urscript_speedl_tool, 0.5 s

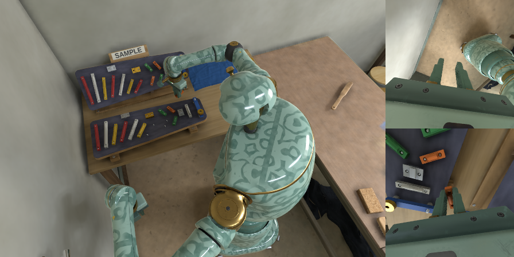R -130 1010 875, -1 100 0, -72 -1 69, 14. L -255 948 234, 0 100 0, 83 0 56, 27. Base. Camera 1120, -4 84 54, 100 5 0

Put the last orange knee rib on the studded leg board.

speedl(in_tool([0.201, -0.084, 0.001, 0.00, 0.01, -0.68]), a=5) # right
rq_move(254) # right
speedl(in_tool([0.000, 0.000, 0.000, 0.00, 0.00, 0.00]), a=5) # left
rq_move(192) # left
set_base([0.000, 0.000, 0.000])
